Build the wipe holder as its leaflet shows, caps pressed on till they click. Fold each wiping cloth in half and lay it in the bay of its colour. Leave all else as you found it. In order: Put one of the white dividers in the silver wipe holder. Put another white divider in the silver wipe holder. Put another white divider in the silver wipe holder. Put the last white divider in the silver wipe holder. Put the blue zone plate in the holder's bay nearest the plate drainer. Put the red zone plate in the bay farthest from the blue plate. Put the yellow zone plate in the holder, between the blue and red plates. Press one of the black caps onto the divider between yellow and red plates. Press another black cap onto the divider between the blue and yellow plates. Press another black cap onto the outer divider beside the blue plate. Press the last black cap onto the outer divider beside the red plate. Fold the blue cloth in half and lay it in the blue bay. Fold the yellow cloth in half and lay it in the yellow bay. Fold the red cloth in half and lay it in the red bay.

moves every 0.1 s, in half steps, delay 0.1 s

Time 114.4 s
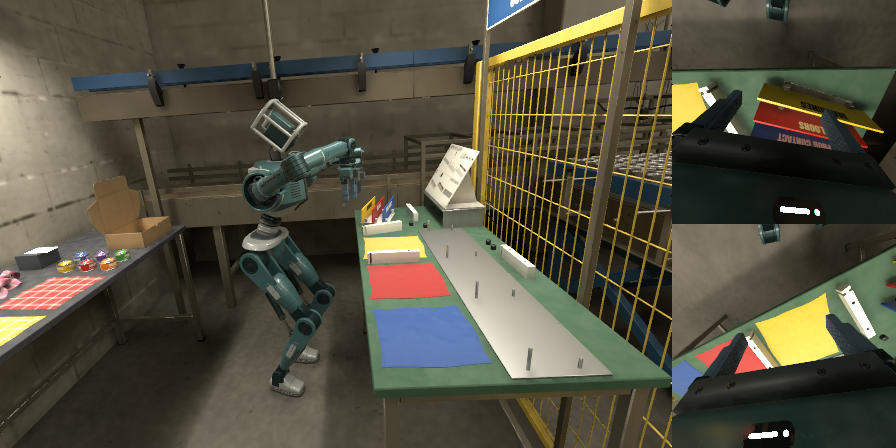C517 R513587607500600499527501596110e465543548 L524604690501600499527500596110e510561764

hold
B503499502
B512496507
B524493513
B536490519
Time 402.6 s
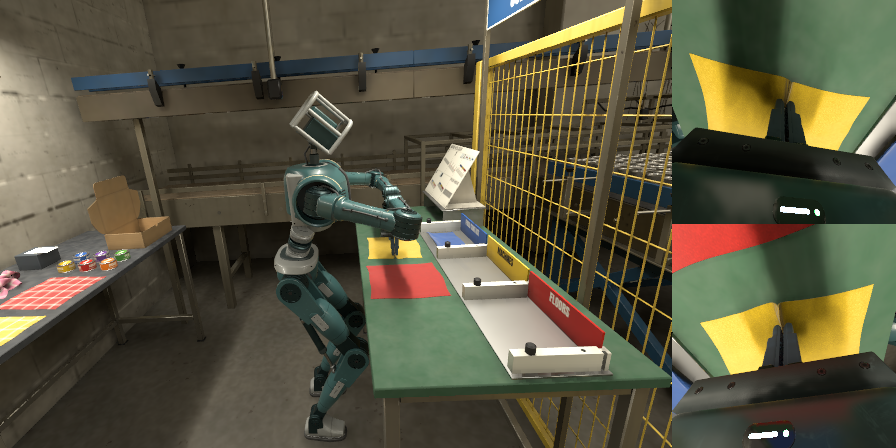C517 R554643579500600500400500508002e551586503 L557642621501600500600499492002e548585696

R499484499 L501484499
R500482500 L501482499
R500478500 L500476500
R500472500 L500472500
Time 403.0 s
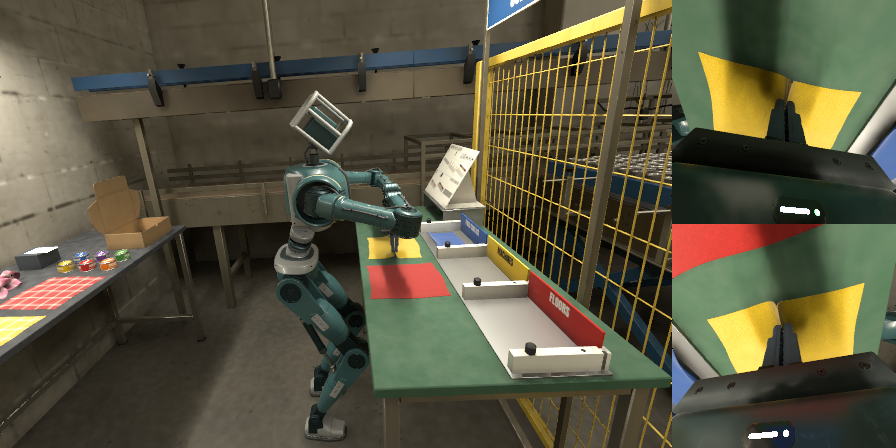C517 R554639579500600500400500508002e551585503 L557638620501600500600499492002e549584696

R500468500 L500470500
R500468500 L500468500
R500464500 L500464500
R500458500 L501458499
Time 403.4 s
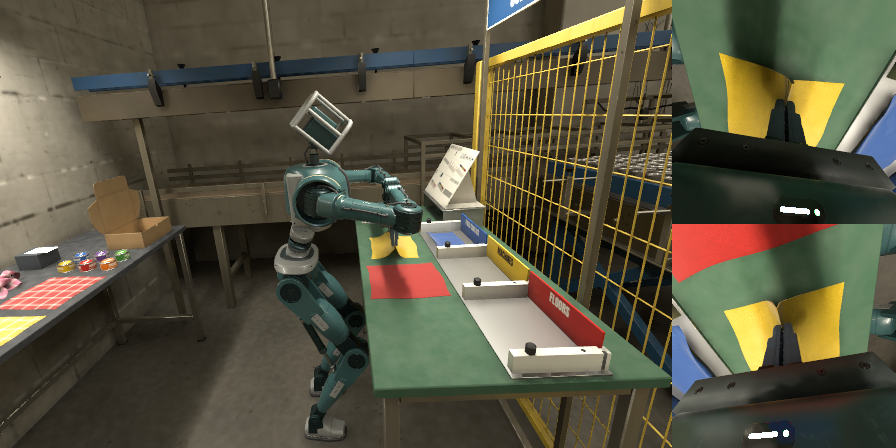C517 R554632579500600500400500508002e552581503 L557631621501600500600499492002e549581696

R500456500 L501454499
R500454500 L500454500
R501452501 L500454500
R501454501 L501452499
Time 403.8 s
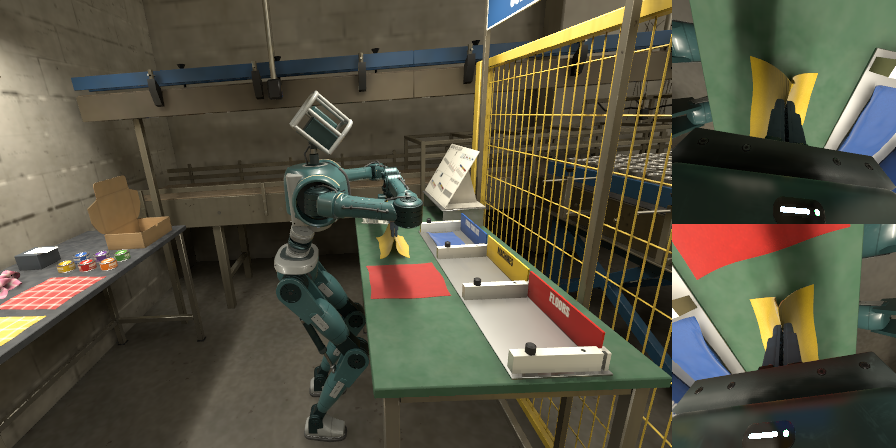C517 R554621579500600500400500508002e552576504 L557621620501600500600499492002e550576695

R500454500 L501452499
R500454500 L500454500
R500456500e499460499 L500456500
R500458500e494446497 L500460500e501472499
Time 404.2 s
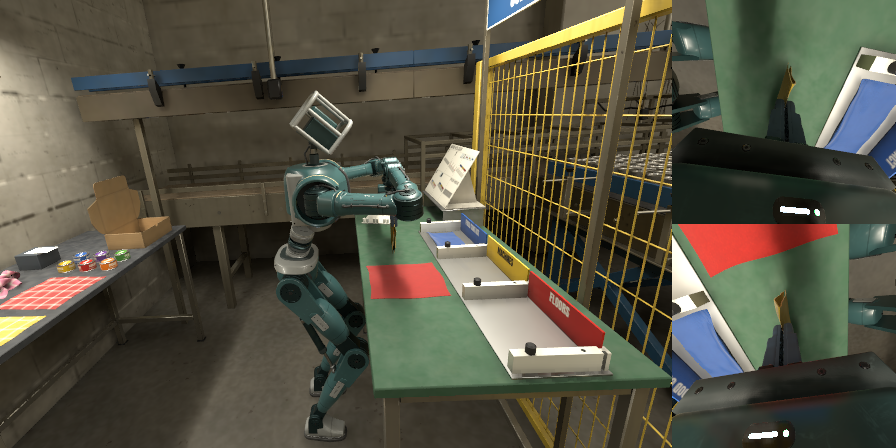C517 R554611579500600500400500508002e553571504 L558610620501600500600499492002e550571694

R500462500e496458499 L500464500e496460501
R500468500 L501468499e496462501
R501474501 L501472499e497474500
R501480501 L500480500e499486499
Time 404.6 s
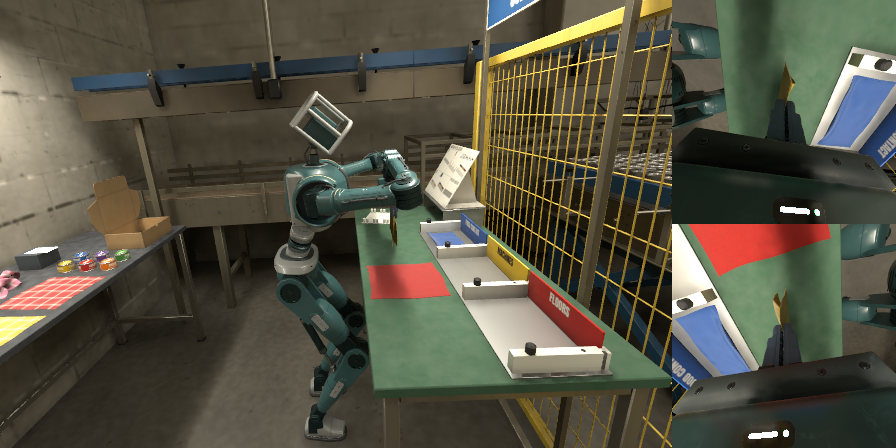C517 R554603579500600500400500508002e552562504 L558602620501600500600499492002e550563694

R500490500 L500490500e499492501
hold
hold
L500500500
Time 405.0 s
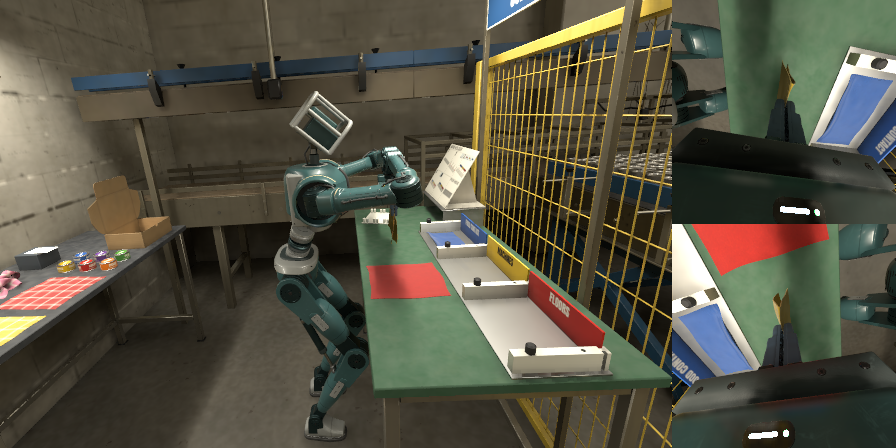C517 R554601579500600500400500508002e552561505 L558600620500600500600500492002e550561694

R500500500
hold
B500498500
B500495500
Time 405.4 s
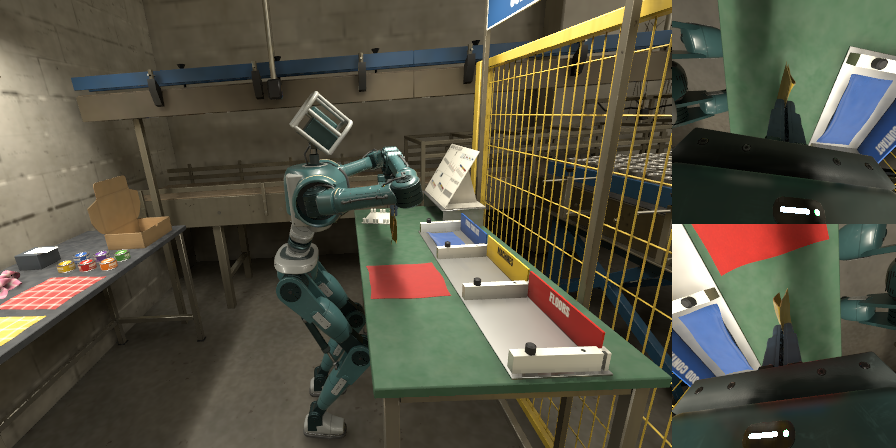C517 R554601579500600500400500508002e552561505 L558600620500600500600500492002e550561694

B500492500
B500488500
B500485500
B500482500
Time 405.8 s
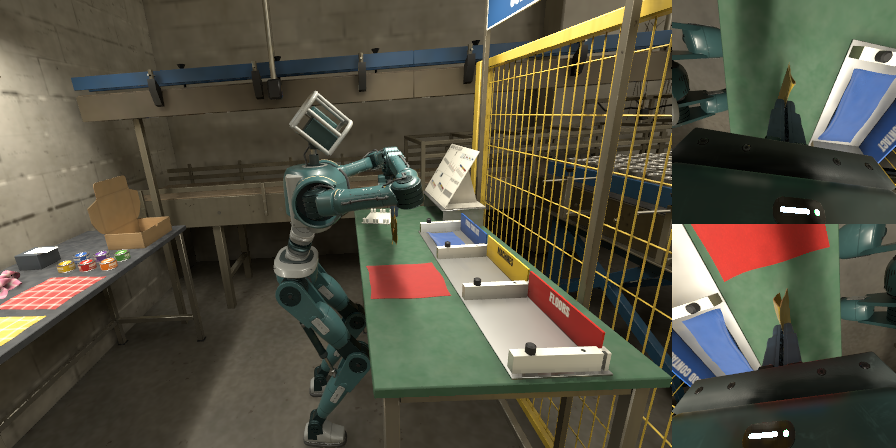C517 R554601575500600500400500508002e552561501 L557600616500600500600500492002e550561690

B501479500
B501476500
B500473500
B500470499
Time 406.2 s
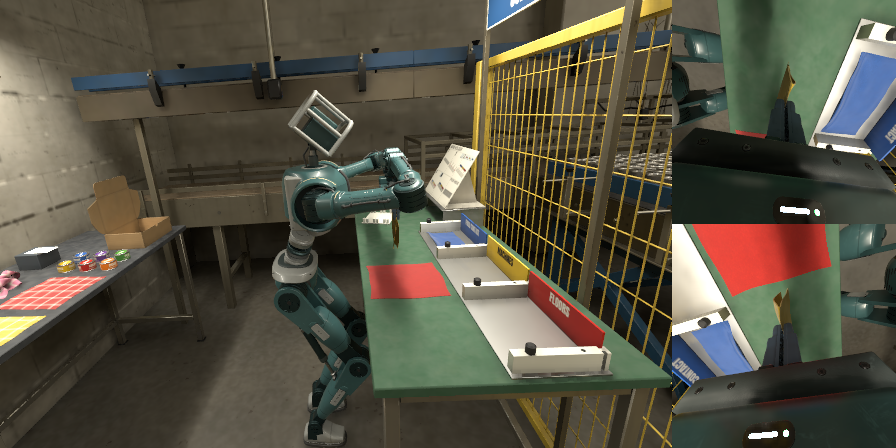C517 R554601565500600500400500508002e552561492 L558600606500600500600500492002e550561681

B500468499
B501467500
B501466500
B501465500
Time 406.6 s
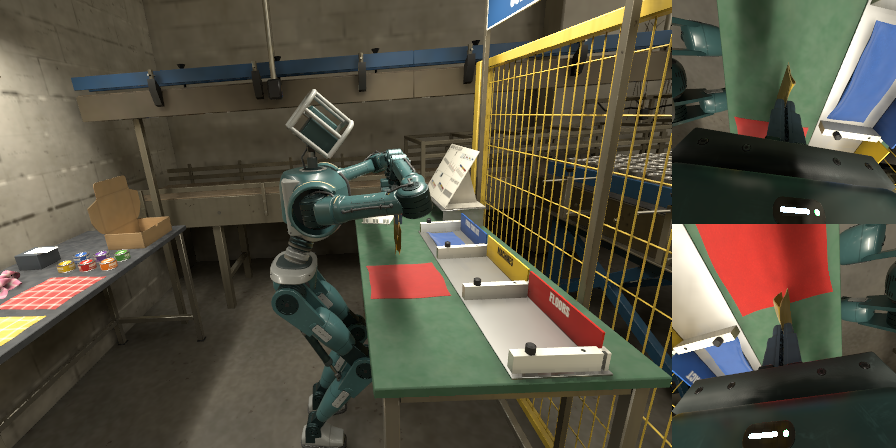C517 R554601551500600500400500508002e552561478 L557600592500600500600500492002e550561667

B500463500
B500462500
B501462499
B501462499
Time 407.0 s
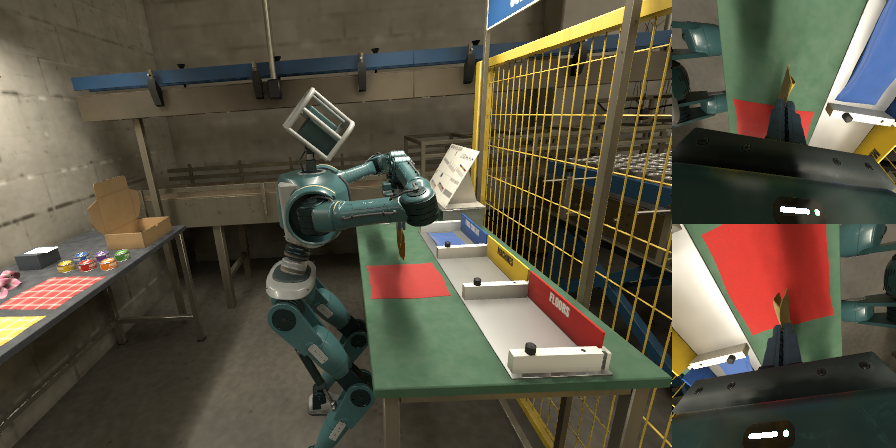C517 R554601534500600500400500508002e551561462 L557600575500600500600500492002e549561651

B501463500
B500463500
B500464500
B500465500
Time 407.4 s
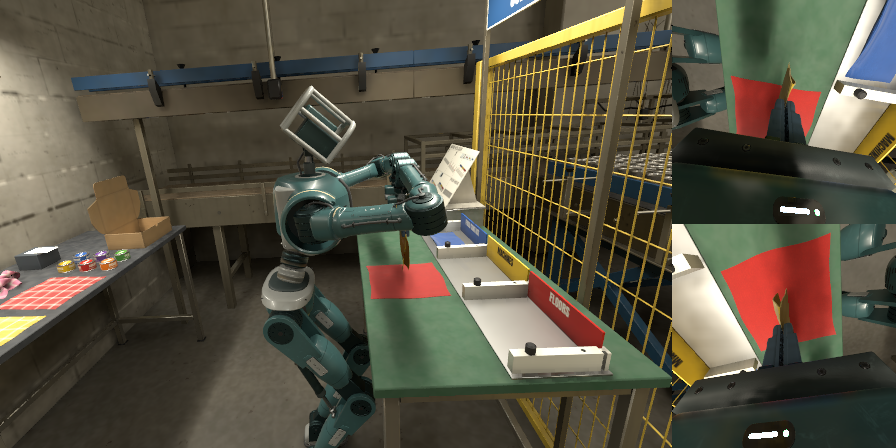C517 R553601517500600500400500508002e551561445 L557600558500600500600500492002e549561634

B501467500
B501469499
B501471499
B500473500
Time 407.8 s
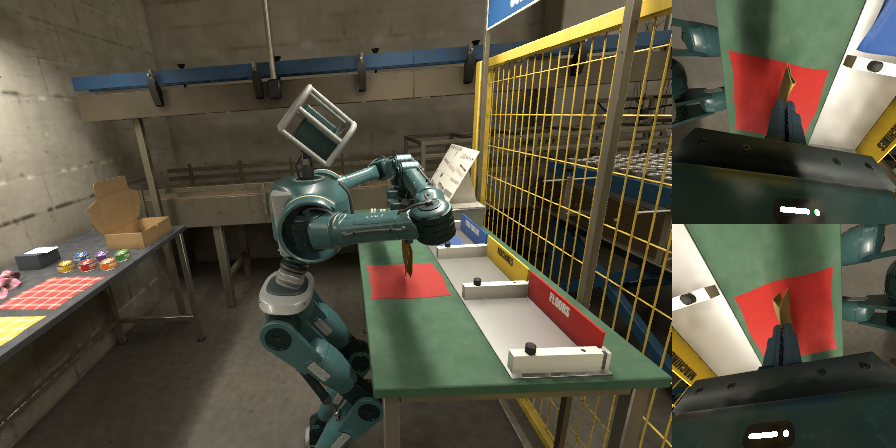C517 R553601503500600500400500508002e551561430 L557600543500600500600500492002e549561619

B500475500
B500478500
B500481500
B500485500
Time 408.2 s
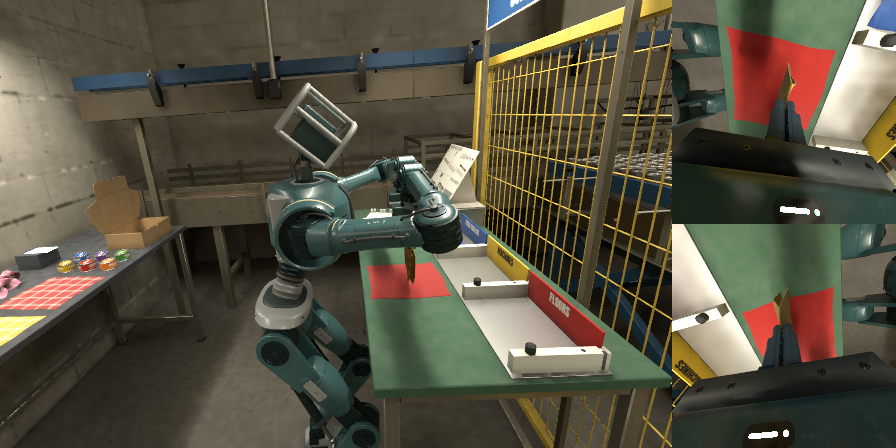C517 R553601492500600500400500508002e551561418 L557600533500600500600500492002e549561607

B501488500
B501491500
B500494500
hold
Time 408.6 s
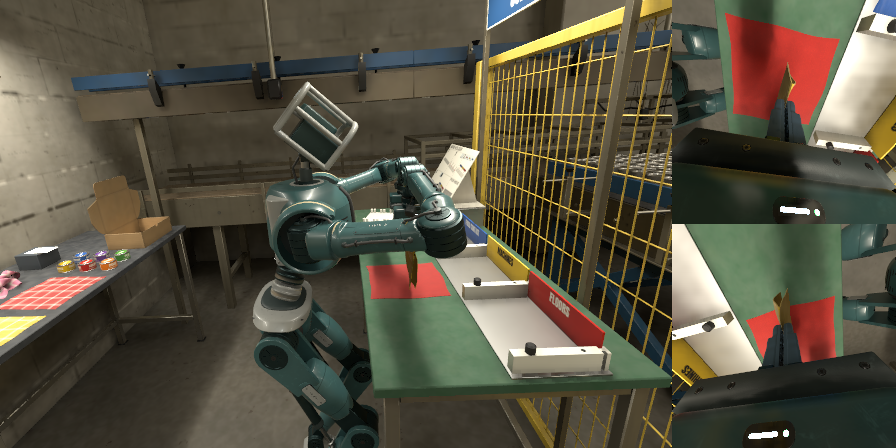C517 R553601487500600500400500508002e551561413 L557600528500600500600500492002e549561602

hold
hold
hold
hold
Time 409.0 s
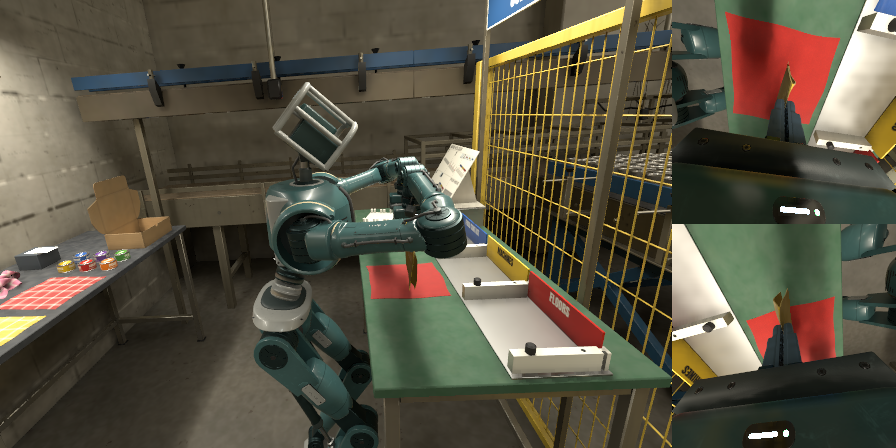C517 R553601487500600500400500508002e551561412 L557600528500600500600500492002e549561601

hold
hold
hold
hold
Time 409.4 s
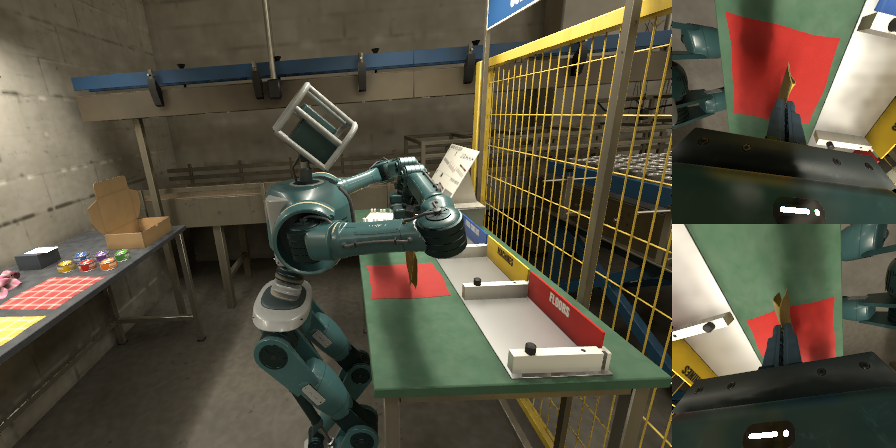C517 R553601487500600500400500508002e551561412 L557600528500600500600500492002e549561601

hold
R516500507500500497500 L514500506500500497500
R534500514499498493500 L531500514499498493500
R552498521500498489500 L549500524500498489500
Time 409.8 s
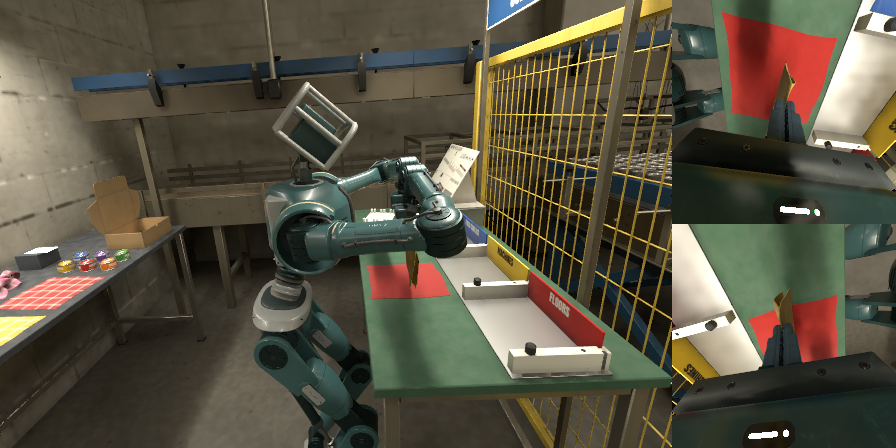C517 R555601488501600500400501508002e551561413 L559600528502600500600498492002e549561602

R566498527501498484500 L562500528500498486500
R574498528500496483500 L568498528499496484500
R574498528500496483500 L568498528500496483500
R572498530500496483500 L566498530500496483500
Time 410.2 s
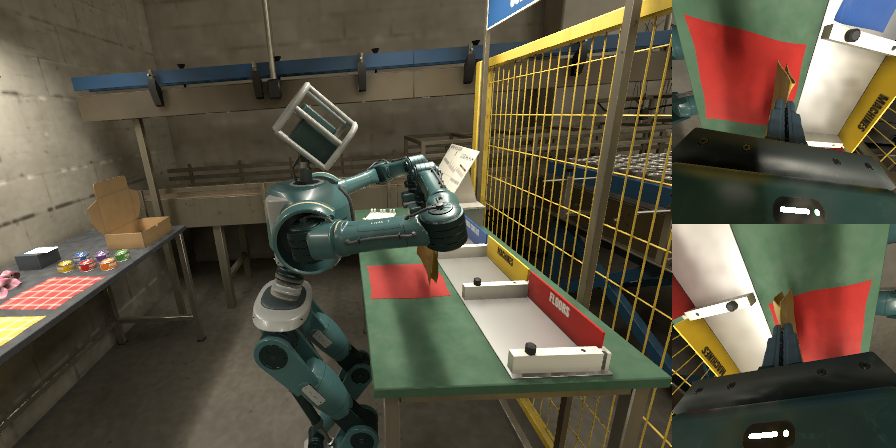C517 R570601493512599499401512506002e553560419 L573600534512599499599488494002e547563605

R574498528500496483500 L568498528499496484500
R574500526500498483500e507492530 L569500524499498484500
R575502521499498482500e504490524 L571502520500498483500
R578502513500498480500 L574504514500498480500e500500500
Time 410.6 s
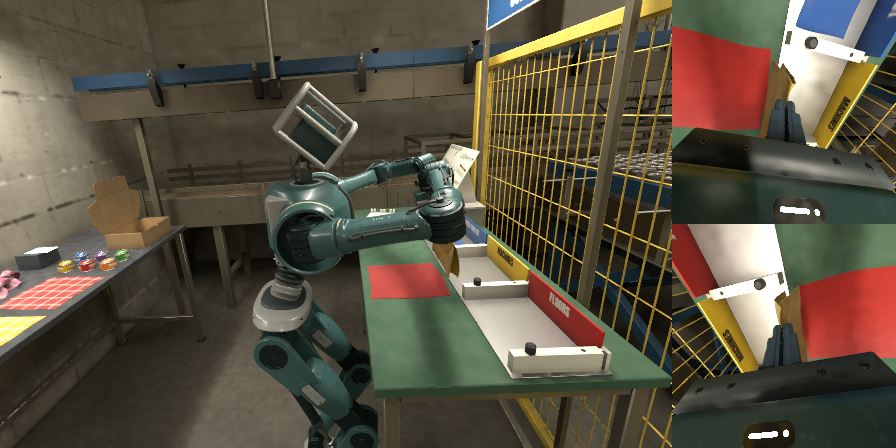C517 R586601499524597499403524503002e555559426 L588600540524597499597476497002e545564608

R578504504500500480500 L576504506499500479500
R579506500500500480500 L578504499499500479500
R579506500500500477500 L576508497500500477500
R578508499500500477500 L578508499500500477500
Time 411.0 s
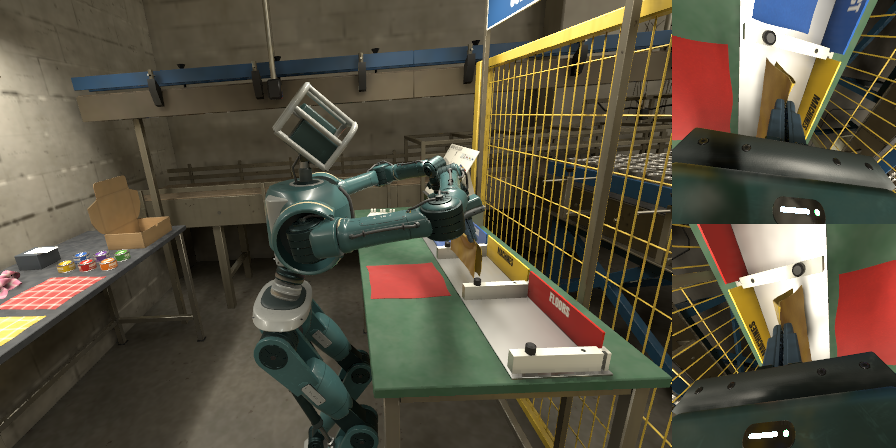C517 R604602500538593499407538503002e556559430 L605601541538592499592462498002e546565606

R576512497500500480500 L576510497499500479500
R575518499500500480500 L575518496500500480500
R569524499500500480500e503512511 L569524496500500480500e511512486
R554524497500500483500 L554524497499502484500
